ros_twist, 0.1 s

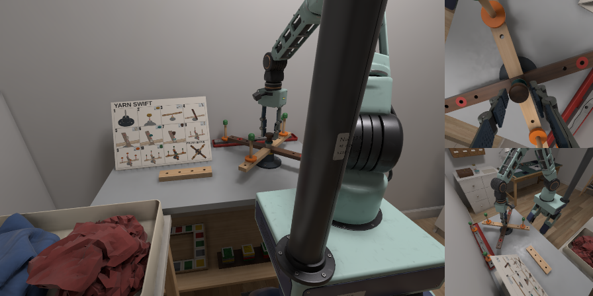R 516 -14 140, 0 0 -100, 76 65 0, 45. Base. Camera -299 287 487, 89 -11 -44, -14 -99 -3

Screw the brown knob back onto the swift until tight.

twist: {linear: {x: 0.000, y: 0.000, z: 0.000}, angular: {x: -0.02, y: 0.02, z: 2.17}}
gripper: {position: 0.045}
cmd_vel: {linear: {x: 0.000, y: 0.000}, angular: {z: 0.00}}
